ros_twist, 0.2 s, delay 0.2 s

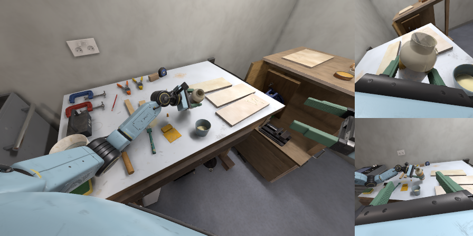R 411 -219 305, 51 86 -7, 86 -51 4, 110. L 629 77 129, 68 -66 -33, -71 -45 -55, 64. Camera 98 23 527, 66 20 -72, 29 -96 0

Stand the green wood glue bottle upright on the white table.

right_twist: {linear: {x: 0.000, y: 0.000, z: 0.000}, angular: {x: 0.00, y: 0.00, z: 0.00}}
right_gripper: {position: 0.110}
left_twist: {linear: {x: 0.087, y: 0.056, z: -0.006}, angular: {x: -0.45, y: 0.41, z: 0.29}}
left_gripper: {position: 0.054}
